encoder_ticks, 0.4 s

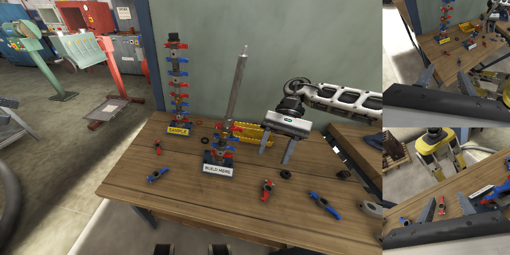R joints 87 56 -94 90 -46 105 -112, 344 -234 140, -66 39 -64, 51 86 1, 52. L joints 58 115 -46 112 149 -68 122, 337 372 304, 44 -63 -64, -82 -57 0, 56. Torso joints 306. Base. Head 0 42. Camera 124 0 446, 75 0 -66, 0 -100 0
3034,2686,983,3069,1523,3239,771,52,2704,3360,1525,3317,3738,1272,3438,56,306,0,0,2048,2048,2522

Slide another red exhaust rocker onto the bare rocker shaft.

3000,2622,953,3044,1427,3304,613,52,2704,3360,1520,3319,3738,1275,3434,56,308,0,0,2048,2048,2521
